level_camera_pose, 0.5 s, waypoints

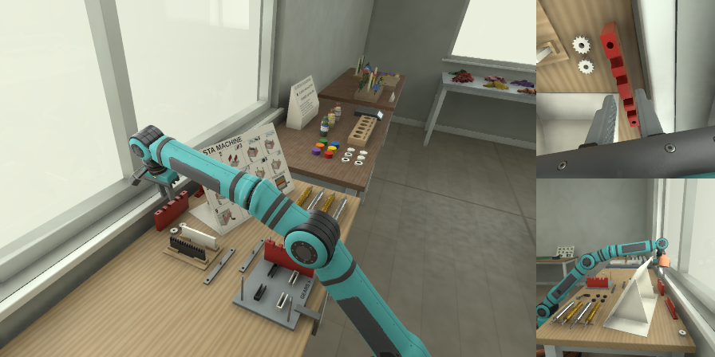R -311 629 876, 9 98 19, -90 0 43, 25. Base. Camera 740, 3 53 85, 100 -6 0
R422657469509598519410500543025 B500500500

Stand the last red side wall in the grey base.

R424658471500600501409500542025
